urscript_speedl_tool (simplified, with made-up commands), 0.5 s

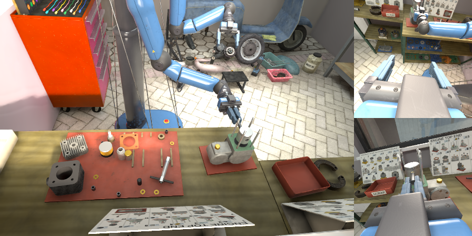R 308 640 613, 18 0 -98, -98 0 -18, 12. L 330 555 1116, -3 54 -84, -100 0 4, 94. Base. Camera 803, 6 72 69, 100 -8 0

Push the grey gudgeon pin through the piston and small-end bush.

right: speedl(in_tool([-0.001, -0.001, 0.022, 0.00, 0.00, 0.00]), a=5)
right: rq_move(254)
left: speedl(in_tool([0.000, 0.000, 0.000, 0.00, 0.00, 0.00]), a=5)
left: rq_move(0)
set_base([0.000, 0.000, 0.000])
